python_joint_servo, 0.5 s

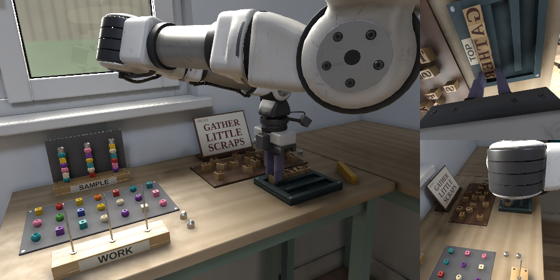R joints -12 96 106 121 93 73 2, 524 -292 26, 0 0 -100, -94 35 0, 25. Torso joints 631. Base. Camera 129 339 336, 67 -69 -27, -72 -69 -6
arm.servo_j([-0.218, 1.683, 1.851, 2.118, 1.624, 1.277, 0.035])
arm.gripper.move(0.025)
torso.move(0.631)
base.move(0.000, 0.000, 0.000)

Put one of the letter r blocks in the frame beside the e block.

arm.servo_j([-0.219, 1.686, 1.847, 2.119, 1.620, 1.279, 0.035])
arm.gripper.move(0.040)
